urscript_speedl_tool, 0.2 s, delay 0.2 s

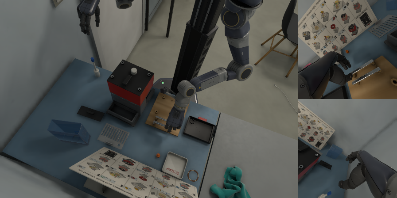R -241 647 727, -10 97 -24, -38 -26 -89, 70, tips 15 4 124, 24 89 125, 7 89 125, -10 40 66, -21 39 59. L 147 980 380, 0 100 0, 38 0 92, 17, tips 15 -31 124, 24 -63 125, 6 -63 126, -10 -40 66, -21 -39 60. Base. Camera 1068, 3 88 48, 100 -4 0

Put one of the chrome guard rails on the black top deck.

speedl(in_tool([0.002, 0.001, 0.000, 0.00, 0.00, 0.00]), a=5) # right
rq_move(68) # right
set_thumb([0.000, 0.000, 0.000]) # right
set_index([0.000, 0.000, 0.000]) # right
set_middle([0.000, 0.000, 0.000]) # right
set_ring([0.000, 0.000, 0.000]) # right
set_little([0.000, 0.000, 0.000]) # right
speedl(in_tool([0.089, 0.001, 0.041, 0.00, 0.00, 0.00]), a=5) # left
rq_move(209) # left
set_thumb([0.000, 0.000, 0.000]) # left
set_index([0.000, 0.000, 0.000]) # left
set_middle([0.000, 0.000, 0.000]) # left
set_ring([0.000, 0.000, 0.000]) # left
set_little([0.000, 0.000, 0.000]) # left
set_base([0.000, 0.000, 0.00])
